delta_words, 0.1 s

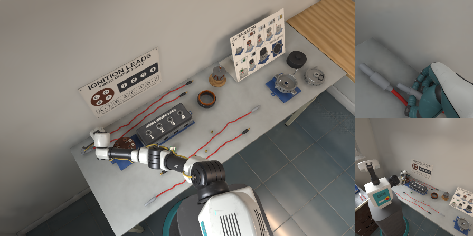R -459 1377 504, -2 100 -6, -62 3 78, 5, tips 17 28 106, 19 53 107, 7 43 73, -10 40 65, -21 39 58. Base. Camera 1374, -1 90 43, 100 1 0

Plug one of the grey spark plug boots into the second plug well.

R down 3 away 1 tipaway 0 close 5t502518492i504482488m500500497r500500497l501500497
